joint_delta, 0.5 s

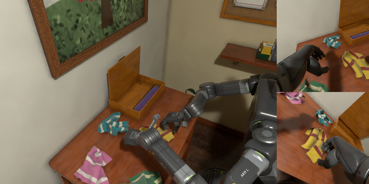R joints 66 1 -76 98 26 -102 80, 446 102 71, 0 0 -100, 100 1 0, 40, tips 15 20 124, 21 74 125, 4 74 125, -12 75 122, -28 77 109. L joints 78 71 -68 96 90 -54 31, 539 333 181, 0 -42 -91, -100 0 0, 37, tips 15 -21 125, 21 -73 125, 4 -72 125, -12 -73 121, -28 -75 109. Torso joints 262. Camera 237 894 982, 37 -69 -62, -88 -47 0

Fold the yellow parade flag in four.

R473509475474478564478498t500501500i501499500m500499500l500499500 Lt500500500i500500501m500499500r499499501l500500500
